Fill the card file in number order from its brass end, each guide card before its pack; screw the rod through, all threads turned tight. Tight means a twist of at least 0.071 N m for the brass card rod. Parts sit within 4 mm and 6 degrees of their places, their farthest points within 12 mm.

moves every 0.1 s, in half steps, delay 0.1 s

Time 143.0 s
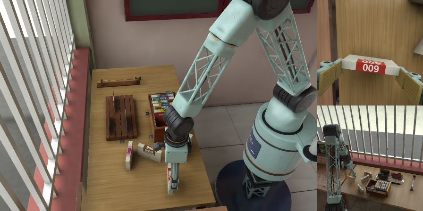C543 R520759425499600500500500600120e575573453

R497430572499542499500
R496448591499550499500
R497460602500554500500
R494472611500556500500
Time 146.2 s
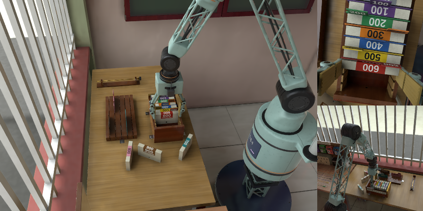C543 R515755510500600501599500515120e573567504

hold
hold
R501500501500500500511
hold
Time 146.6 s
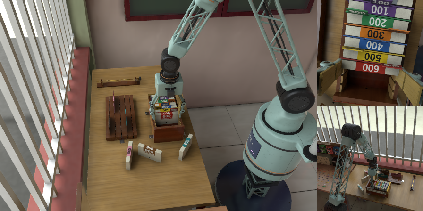C543 R515756510500600501599500515120e572568504

R500500500
hold
hold
R500496500
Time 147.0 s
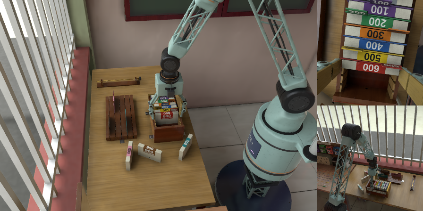C543 R515756510500600501599500515131e572568504

R500484500
R500454500
R500430500
R501446499
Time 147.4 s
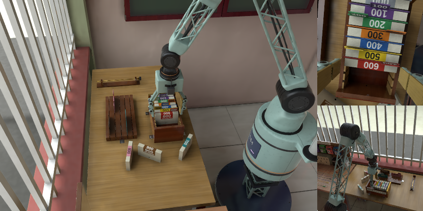C543 R515747510499600501599501515132e580563504

hold
hold
hold
R490486502500500500460
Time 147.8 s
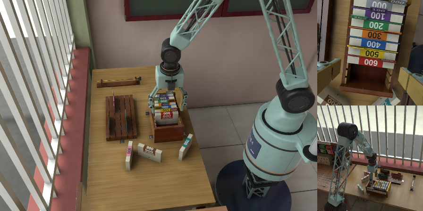C543 R515744510500600501599500515131e582562504

R476474503500500500460
R453476501500500500460
R426488501
R409500502
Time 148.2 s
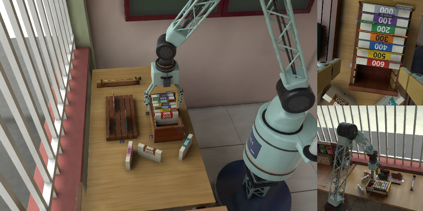C543 R508740510500600501599500515131e582562504

R401508502500500500460
R397514504499500501460
R394518504499502504460
R400522504500502506460
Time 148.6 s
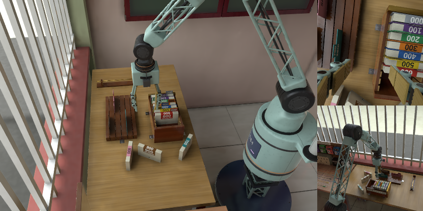C543 R486742511502600500599498515083e568570504

R404526502500500506460
R414530503500500506460
R428534502500500506467
R456536501
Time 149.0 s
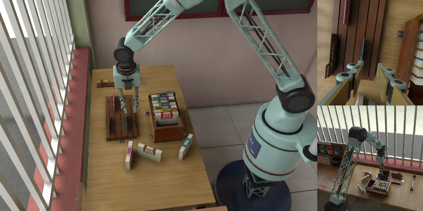C543 R467747511502600500599498514025e553582505

R480534501
R494520500
hold
hold
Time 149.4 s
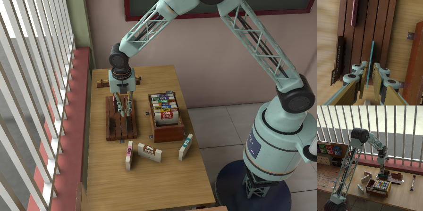C543 R462753511501600500599499514014e547587505

hold
R501512501500500500500
R501524501
R500528500
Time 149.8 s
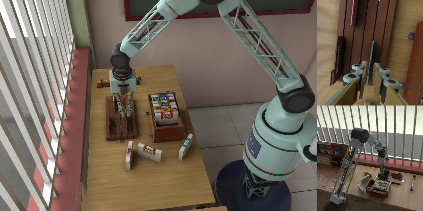C543 R462754511500600500599500514014e547587505

R499522499
R500512500
R500506500
hold
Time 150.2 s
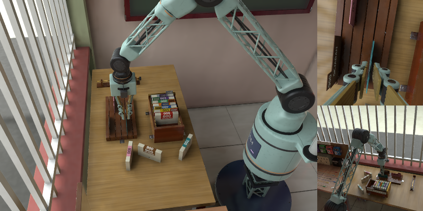C543 R462759511500600500599500514014e545590505

hold
R500500500500500500486
hold
hold
hold
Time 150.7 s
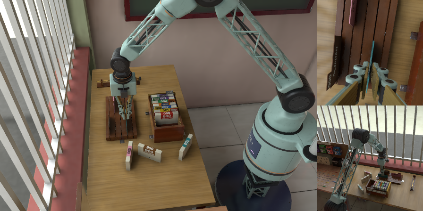C543 R462759511500600500599500514002e545590505

hold
hold
R500496500
R500478500
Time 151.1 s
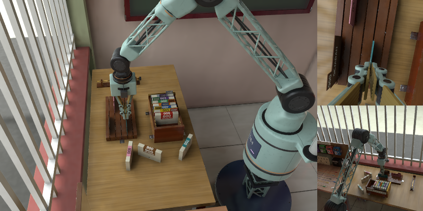C543 R462759511500600500599500514001e545590505

R500456500
R500430500
R503414500500498500500
R523412499500486497500
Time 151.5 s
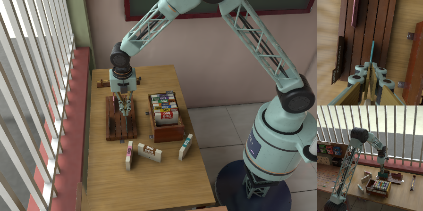C543 R462750511499600500599501514001e550585505

R540424498501472499500
R556448497501456499500
R566468498501444499500
R569480498504438498500
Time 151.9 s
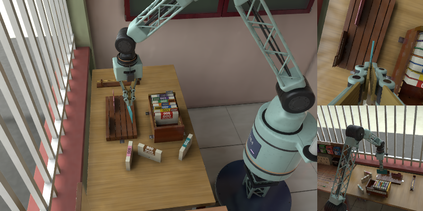C543 R470733511498600501594501534001e563574504

R571482496504438498500
R572482495503438497500
R572482498501438499500
R571482496501438499500
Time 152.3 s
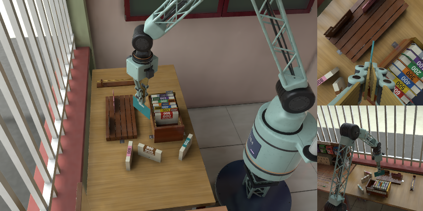C543 R485729510496600503568501573001e576565502

R572482495501438499500
R571486496501438499500
R572488498501438499500
R573494496500440500500
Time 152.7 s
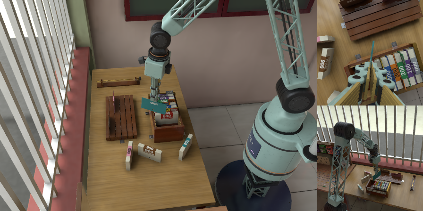C543 R501725509494600502526500596001e590558502

R571502496500446500500
R551516497499464499500
R528526499500484497500
R508522500
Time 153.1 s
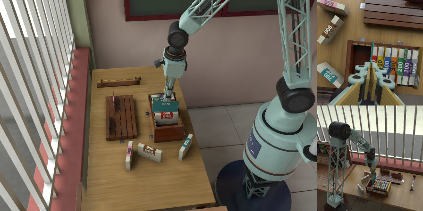C543 R515726509491600499488500599001e601553502

hold
R500500500
hold
R500502500
